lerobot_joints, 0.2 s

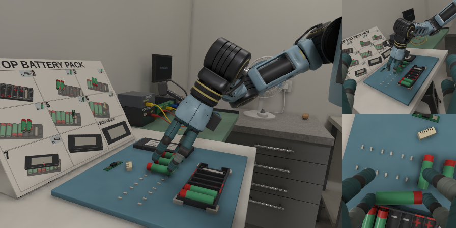R joints 55 9 -66 98 -152 103 -16, 500 20 86, 47 -4 -88, -9 -100 0, 56, tips 19 -36 131, 19 36 131, -19 38 131, -19 -38 131. L joints 46 127 -74 119 16 77 135, 312 329 289, 35 -94 -7, -91 -32 -26, 112, tips 19 66 131, 19 -66 131, -19 -66 131, -19 66 131. Torso joints 705. Base. Camera 474 488 276, 5 -97 -22, -100 -6 4
{"right_j1.pos": 55.2, "right_j2.pos": 8.7, "right_j3.pos": -66.4, "right_j4.pos": 98.2, "right_j5.pos": -152.2, "right_j6.pos": 102.6, "right_j7.pos": -16.4, "right_grip.pos": 50, "right_thumb_x.pos": 18.6, "right_thumb_y.pos": -36.3, "right_thumb_z.pos": 130.9, "right_index_x.pos": 18.6, "right_index_y.pos": 36.2, "right_index_z.pos": 130.8, "right_middle_x.pos": -18.6, "right_middle_y.pos": 38.3, "right_middle_z.pos": 131.2, "right_ring_x.pos": -18.6, "right_ring_y.pos": -38.5, "right_ring_z.pos": 131.1, "left_j1.pos": 46.0, "left_j2.pos": 127.2, "left_j3.pos": -73.7, "left_j4.pos": 119.4, "left_j5.pos": 16.4, "left_j6.pos": 77.0, "left_j7.pos": 135.2, "left_grip.pos": 100, "left_thumb_x.pos": 18.6, "left_thumb_y.pos": 66.1, "left_thumb_z.pos": 131.0, "left_index_x.pos": 18.6, "left_index_y.pos": -66.2, "left_index_z.pos": 131.0, "left_middle_x.pos": -18.6, "left_middle_y.pos": -66.2, "left_middle_z.pos": 131.0, "left_ring_x.pos": -18.6, "left_ring_y.pos": 66.2, "left_ring_z.pos": 131.0, "t1.pos": 705.2, "forward.pos": 0.0, "left.pos": 0.0, "turn_left.pos": 0.0}

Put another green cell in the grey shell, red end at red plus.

{"right_j1.pos": 61.0, "right_j2.pos": 2.7, "right_j3.pos": -70.6, "right_j4.pos": 89.7, "right_j5.pos": -145.7, "right_j6.pos": 111.5, "right_j7.pos": 10.3, "right_grip.pos": 51, "right_thumb_x.pos": 18.6, "right_thumb_y.pos": -36.4, "right_thumb_z.pos": 130.9, "right_index_x.pos": 18.6, "right_index_y.pos": 37.0, "right_index_z.pos": 130.6, "right_middle_x.pos": -18.6, "right_middle_y.pos": 27.3, "right_middle_z.pos": 130.2, "right_ring_x.pos": -18.6, "right_ring_y.pos": -27.5, "right_ring_z.pos": 130.2, "left_j1.pos": 46.0, "left_j2.pos": 127.3, "left_j3.pos": -73.7, "left_j4.pos": 119.5, "left_j5.pos": 16.4, "left_j6.pos": 77.0, "left_j7.pos": 135.2, "left_grip.pos": 100, "left_thumb_x.pos": 18.6, "left_thumb_y.pos": 66.1, "left_thumb_z.pos": 131.0, "left_index_x.pos": 18.6, "left_index_y.pos": -66.2, "left_index_z.pos": 131.0, "left_middle_x.pos": -18.6, "left_middle_y.pos": -66.2, "left_middle_z.pos": 131.0, "left_ring_x.pos": -18.6, "left_ring_y.pos": 66.2, "left_ring_z.pos": 131.0, "t1.pos": 705.2, "forward.pos": 0.0, "left.pos": 0.0, "turn_left.pos": 0.0}
